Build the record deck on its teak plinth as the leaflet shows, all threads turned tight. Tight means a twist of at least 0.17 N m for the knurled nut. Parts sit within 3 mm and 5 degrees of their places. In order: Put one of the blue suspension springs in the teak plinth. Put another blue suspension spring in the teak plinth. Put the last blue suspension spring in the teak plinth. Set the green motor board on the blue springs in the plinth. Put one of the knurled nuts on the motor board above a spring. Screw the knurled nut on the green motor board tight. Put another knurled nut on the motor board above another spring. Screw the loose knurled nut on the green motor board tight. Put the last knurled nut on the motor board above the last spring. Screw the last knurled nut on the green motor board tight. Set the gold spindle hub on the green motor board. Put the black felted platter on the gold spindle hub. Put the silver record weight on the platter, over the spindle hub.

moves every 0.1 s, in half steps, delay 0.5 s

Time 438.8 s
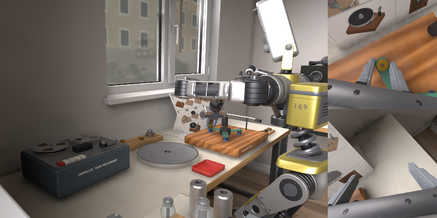C511 R627559670476583550590500543110e702533611 L571592594494587549599500512032e525530517

L502504495469398469500
L503502496477400467500
L502502499488400472500
L500502500497398479500
L500502500499394489500
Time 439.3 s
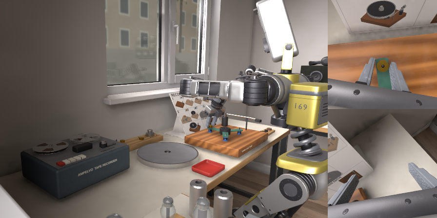C511 R627559670476583550590500543110e702533611 L570593594482596524577499564032e535531528

L500500500500396496482
L501500502502432499500
L500500500500474500500
hold
hold
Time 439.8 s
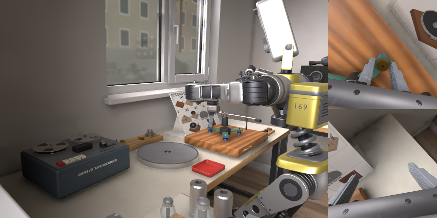C511 R627559670476583550590500543110e702533611 L571593594499600500494500600032e538536530

L500502500
L500504500500508500500
L500504500500550500500
L500504500500594500500
L500504500500618500500
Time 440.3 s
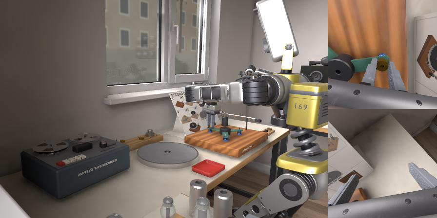C511 R627559670476583550590500543110e702533611 L571593594500600500455500589024e538537530

L500504500500622500500
L499504498500622500500
L499504498500624500500
L499504498500624500500
L499504498500624500500
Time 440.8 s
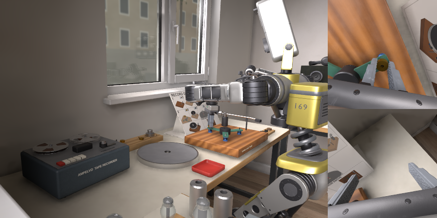C511 R627559670476583550590500543110e702533611 L571593594500600500510500600024e538536530

L499504498500622500500
L498504496498622501500
L498504496498624501500
L498504496500624500500
L496504497500624500500
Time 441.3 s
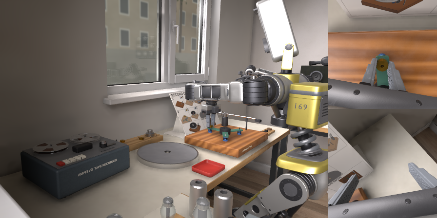C511 R627559670476583550590500543110e702533611 L571594594500600500594500535024e538535530

L496504497499624503500
L496504497499622503500
L496502497499622503500
L496502497498622501500
L495502498498624501500
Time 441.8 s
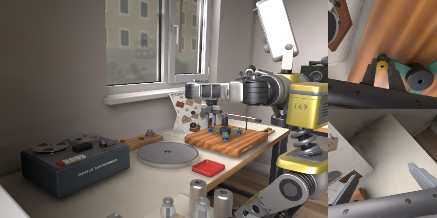C511 R627559670476583550590500543110e702533611 L571594594501600501573500432024e538534530

L496502500501624502500
L496502500501622502500
L496502500501622502500
L496502500501624502500
L496502500499624503500
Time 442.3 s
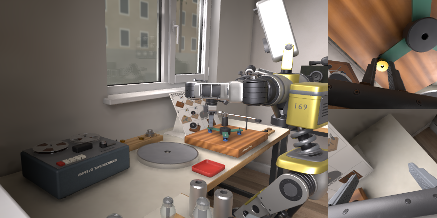C511 R627559670476583550590500543110e702533611 L571594594500600500471500404024e538533530

L496502502498614501500
L498502501500574500500
hold
L498502501501506502500
hold
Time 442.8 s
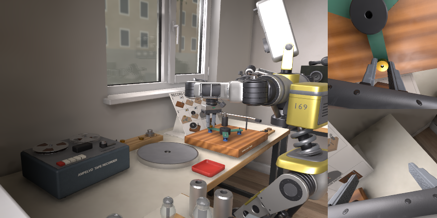C511 R627559670476583550590500543110e702533611 L571594594500600500401500483024e538532530

L498502501500500500510
L498502501500500500508
L500500500500492500500
L500500500501454502500
L500498500500412500500
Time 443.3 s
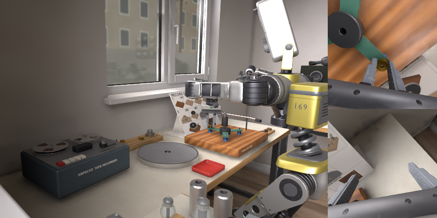C511 R627559670476583550590500543110e702533611 L571594594500600500401500516024e538532530

L500498500500390500500
L500500500500384500500
L502500499500384500500
L502498499500384500500
L500498500500384500500
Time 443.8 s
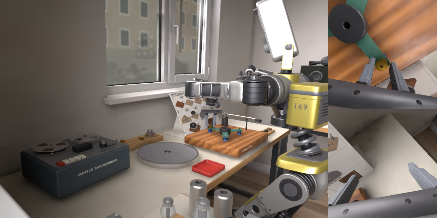C511 R627559670476583550590500543110e702533611 L571594594500600500401500483032e538532530

L500500500500384500500
L500502500500386500500
L500500500500386500500
L500500500500384500500
L500500500501384502500
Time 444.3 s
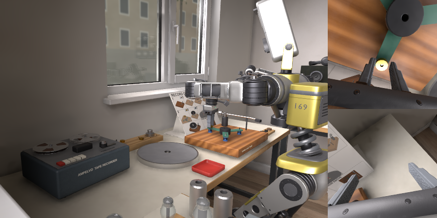C511 R627559670476583550590500543110e702533611 L571593594500600500467500406032e538533530

L500500500501384502500
L500500500502384499500
L500500500502386499500
L500500500500386500500
L500500500500384500500
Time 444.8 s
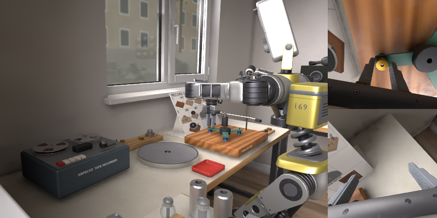C511 R627559670476583550590500543110e702533611 L571594594500600500566500424032e538533530

L500500500500384500500
L500500500500384500500
L500500500500384500500
L500500500500384500500
L500500500500386500500
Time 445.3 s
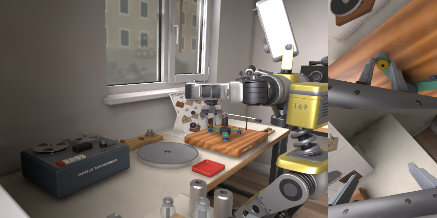C511 R627559670476583550590500543110e702533611 L571594594500600500598500520032e538534530

L500500500500386500500
L500500500500384500500
L500500500500384500500
L500500500500392500482
L500500500500432500500
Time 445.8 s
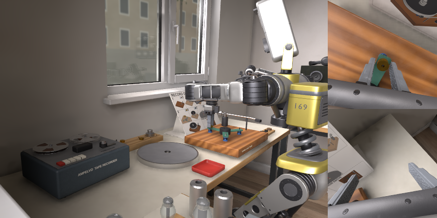C511 R627559670476583550590500543110e702533611 L571594594500600500531500595032e538535530

L500500500500474500500
hold
L500500500500508500500
L500500500500548500500
L500500500500590500500
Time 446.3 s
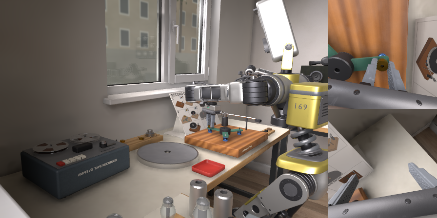C511 R627559670476583550590500543110e702533611 L571593594500600500443500582023e538537530

L500500500500610500500
L502500499500614500500
L501500497500616500500
L501500497500616500500
L501500497500616500500
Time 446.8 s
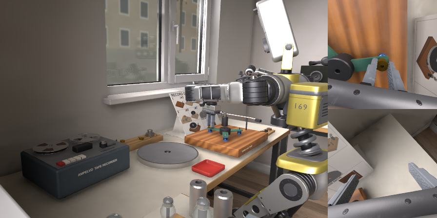C511 R627559670476583550590500543110e702533611 L571594594500600500471500596022e538536530

L501500497500616500500
L501500497498616501500
L500500496498616501500
L500500496498616501500
L498502496498616501500
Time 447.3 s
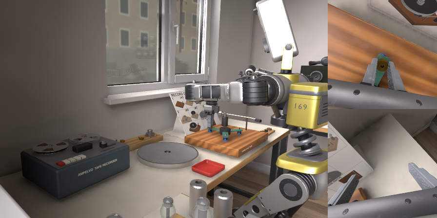C511 R627559670476583550590500543110e702533611 L571594594500600501576500565022e538535530

L498502496498616501500
L498502496498616501500
L498502496498614501500
L496502497499614503500
L496502497501616502500
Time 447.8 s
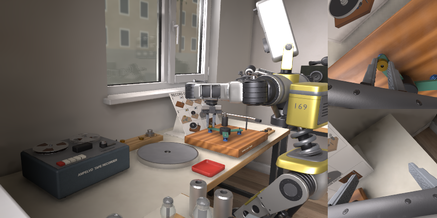C511 R627559670476583550590500543110e702533611 L571594594500600501597500476022e538534530

L496502497500616500500
L496502497498616501500
L496502497499616503500
L495502498501614502500
L496502500500614500500
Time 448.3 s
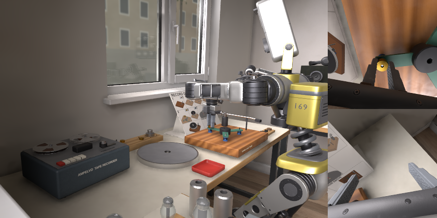C511 R627559670476583550590500543110e702533611 L572594594500600501526500404022e538533530

L496502500499616503500
L497502499501616502500
L497502499501616502500
L497502499499608503500
L498502501498568501500
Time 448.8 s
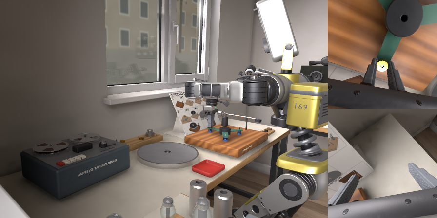C511 R627559670476583550590500543110e702533611 L571594594501600500429501429022e538533530

L498502501500526500500
hold
hold
L498502501500498500510
hold
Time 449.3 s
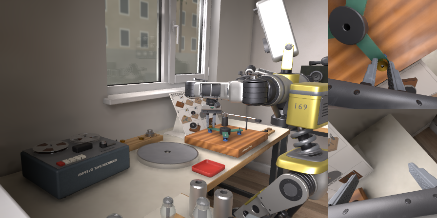C511 R627559670476583550590500543110e702533611 L571594594500600500401500514022e538532530

hold
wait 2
L500500500500500500500
L502498499500492500500
L502498499500454500500
L500500500500410500500
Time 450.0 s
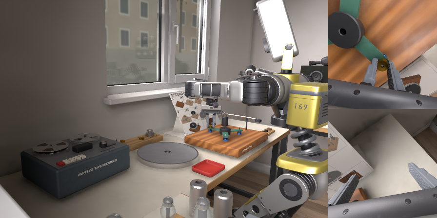C511 R627559670476583550590500543110e702533611 L571594594500600500401500516033e538532530

L500500500500390500500
L500500500500386500500
L500500500500384500500
L500500500500384500500
L500500500500384500500
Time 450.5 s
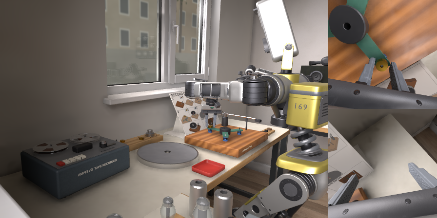C511 R627559670476583550590500543110e702533611 L571594594500600500401500483032e538532530

L500500500500384500500
L500500500500384500500
L500500500500386500500
L500500500500386500500
L500500500500384500500
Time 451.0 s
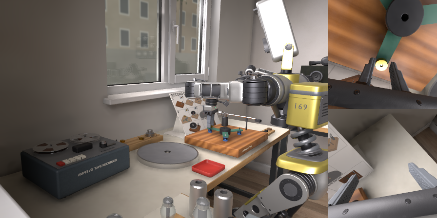C511 R627559670476583550590500543110e702533611 L571594593500600500466500406032e538533530

L500500500500384500500
L500500500500384500500
L500500500500384500500
L500500500500384500500
L500500500501386502500
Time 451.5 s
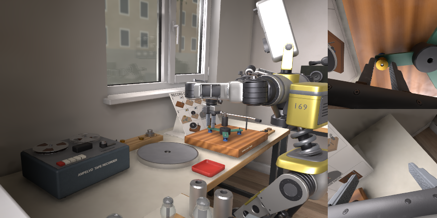C511 R627559670476583550590500543110e702533611 L571594593500600500565500424032e538534530

L500500500501386502500
L500500500500384500500
L500502500499384498500
L500500500500384500500
L500500500500384500500
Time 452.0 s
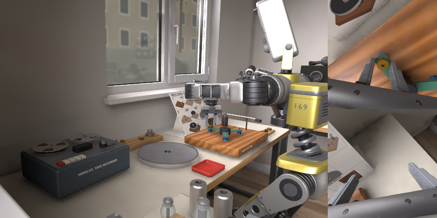C511 R627559670476583550590500543110e702533611 L571594594500600500598500520032e538534530

L503500501500386500500
L500500500500386500500
L500500500500384500500
L500500500500392500482
L500500500500432500500
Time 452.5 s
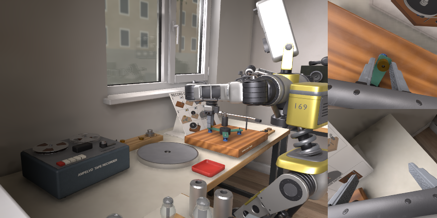C511 R627559670476583550590500543110e702533611 L571594594500600500531500595032e538535530

L500500500500474500500
hold
L500500500500508500500
L500500500500548500500
L500500500500590500500
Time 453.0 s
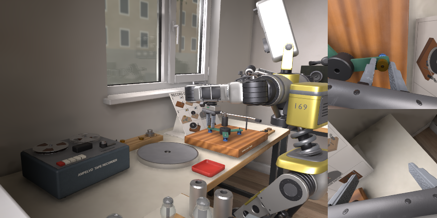C511 R627559670476583550590500543110e702533611 L571594594500600500443500582023e538537530

L502500499500610500500
L501500497500614500500
L501500497500616500500
L501500497500616500500
L501500497500616500500
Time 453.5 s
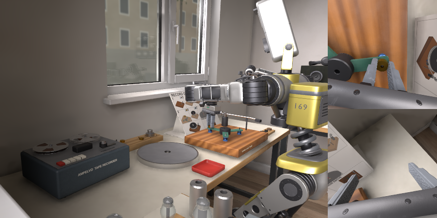C511 R627559670476583550590500543110e702533611 L571594594500600500471500596022e538536530

L501500497498616501500
L500500496498616501500
L500500496500616500500
L500500496498616501500
L500500496498616501500
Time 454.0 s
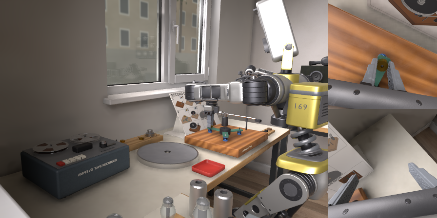C511 R627559670476583550590500543110e702533611 L571594594500600501569500573022e538535530

L498500496498616501500
L497500495499616503500
L497500495501616502500
L497500495498614501500
L496500497498614501500
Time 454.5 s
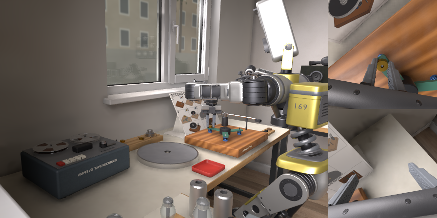C511 R627559670476583550590500543110e702533611 L571594594500600500597500476022e538534530

L496502497498616501500
L496502497499616503500
L496502497499616503500
L496502497499616503500
L496502497498614501500
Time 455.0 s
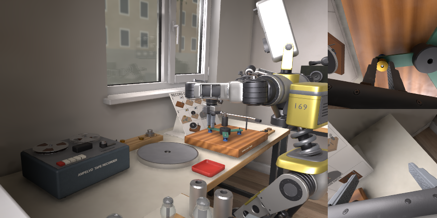C511 R627559670476583550590500543110e702533611 L571594594500600501527500404022e538533530

L497502499498614501500
L497502499500616500500
L497502499501616502500
L497502499501608502500
L497502499500568500500
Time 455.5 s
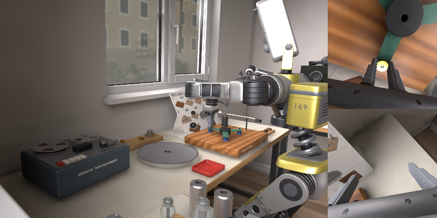C511 R627559670476583550590500543110e702533611 L571594594500600500429500430022e538533530

L498502501498526501500
hold
hold
L500502500500500500510
hold
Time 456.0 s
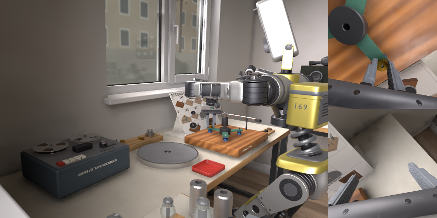C511 R627559670476583550590500543110e702533611 L571594594500600500401500514022e537532530

L500500500
hold
L500498500500490500500
L500500500500452500500
L500500500500410500500
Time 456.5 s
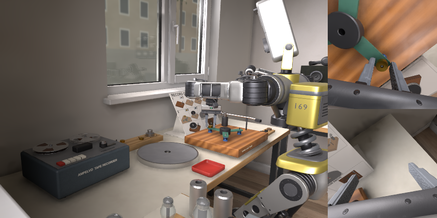C511 R627559670476583550590500543110e702533611 L571594594500600500401500516032e538532530

L500500500500390500500
L500500500500386500500
L500500500500384500500
L500500500500384500500
L500500500500384500500
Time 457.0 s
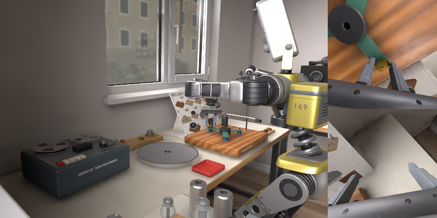C511 R627559670476583550590500543110e702533611 L571594593500600500401500483032e538532530

L500500500500384500500
L500500500500384500500
L500500500501386502500
L500500500501386502500
L500500500500384500500
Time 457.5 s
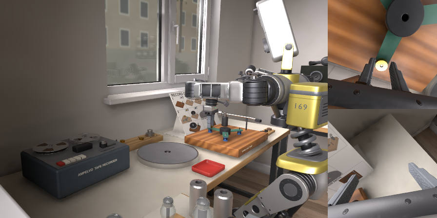C511 R627559670476583550590500543110e702533611 L571594593500600500466500406032e538533530

L500500500502384499500
L500500500500384500500
L500500500500384500500
L501500502500386500500
L500500500500386500500
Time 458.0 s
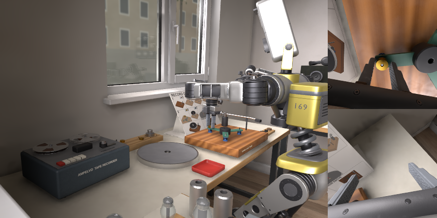C511 R627559670476583550590500543110e702533611 L571594593500600500565500424032e538534530

L500500500500384500500
L500500500500384500500
L500500500500384500500
L500500500500384500500
L500500500500384500500
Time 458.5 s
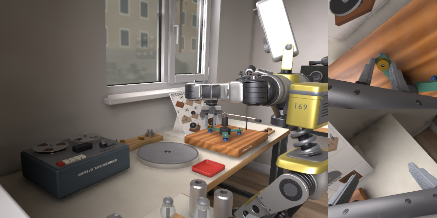C511 R627559670476583550590500543110e702533611 L571594594500600500598500520032e538535530

L500500500500386500500
L500500500500386500500
L500500500500384500500
L500500500500392500482
L500500500500432500500
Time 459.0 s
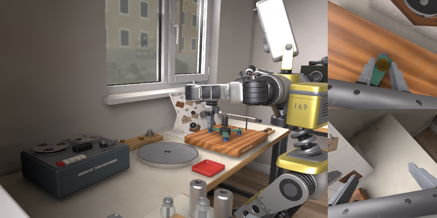C511 R627559670476583550590500543110e702533611 L571594594500600500530500595032e538536530

L499500498500474500500
hold
L500500500500508500500
L500500500500548500500
L500500500500590500490
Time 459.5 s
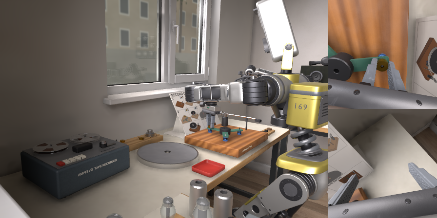C511 R627559670476583550590500543110e702533611 L571594594500600500443500582023e538537529

L499500498500612500500
L501500497500614500500
L501500497500616500500
L501500497500616500500
L501500497500616500500
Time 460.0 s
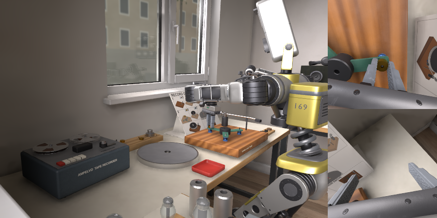C511 R627559670476583550590500543110e702533611 L571594594500600500471500596022e538537530

L501500497500616500500
L500500496500616500500
L500500496500616500500
L500500496500616500500
L500502496498616501500
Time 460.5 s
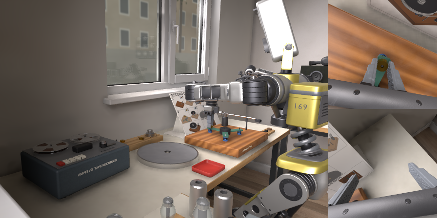C511 R627559670476583550590500543110e702533611 L571594594500600500569500573022e538535530

L498502496499614503500
L497502495499614503500
L497502495498616501500
L497502495498616501500
L496502497498616501500
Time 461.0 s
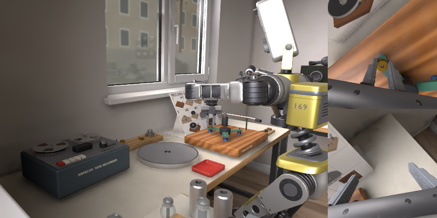C511 R627559670476583550590500543110e702533611 L571594594500600500597500475022e538534530

L496502497498616501500
L496502497499614503500
L496502497501614502500
L496502497500616500500
L496502497498616501500
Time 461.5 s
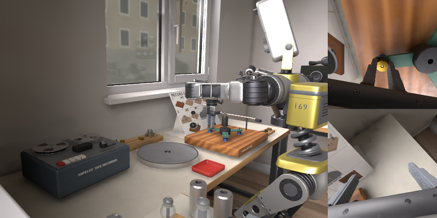C511 R627559670476583550590500543110e702533611 L571594594500600500526500404022e538533530

L497502499499616503500
L497502499501616502500
L497502499501616502500
L497502499498608501500
L497502499498568501500
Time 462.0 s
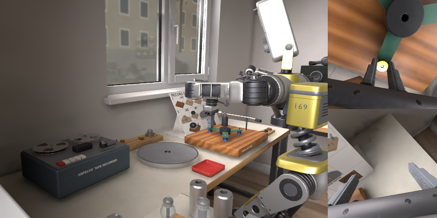C511 R627559670476583550590500543110e702533611 L571594594500600500429501430022e538533530

hold
L498502501500504500500
hold
hold
L500502500500498500510
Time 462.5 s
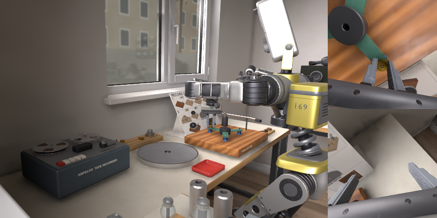C511 R627559670476583550590500543110e702533611 L571594594500600500401500515022e538532530

hold
L500500500500500500500
hold
L500498500500492500500
L500500500500452500500
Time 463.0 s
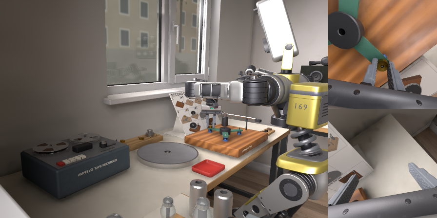C511 R627559670476583550590500543110e702533611 L571594594500600500401500516033e538532530

L500500500500410500500
L500500500500388500500
L500500500500384500500
L500500500500382500500
L500500500500382500500
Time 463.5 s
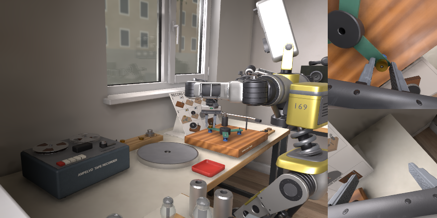C511 R627559670476583550590500543110e702533611 L571595594500600500400500502032e538532530

L500500500500382500500
L500500500500384500500
L500500500500384500500
L500500500500384500500
L500500500500382500500
